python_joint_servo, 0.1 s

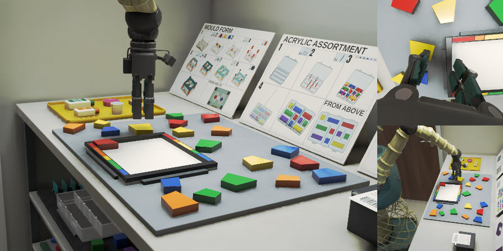R joints 143 -9 22 100 -9 -44 64, 713 43 939, -1 -1 -100, -57 -82 1, 53. Torso joints 559. Base. Camera -28 -915 1236, 66 70 -27, 73 -68 3
arm.servo_j([2.500, -0.161, 0.383, 1.743, -0.153, -0.763, 1.114])
arm.gripper.move(0.053)
torso.move(0.559)
base.move(0.000, 0.000, 0.000)

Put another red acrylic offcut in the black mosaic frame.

arm.servo_j([2.420, -0.189, 0.342, 1.576, -0.120, -0.834, 1.174])
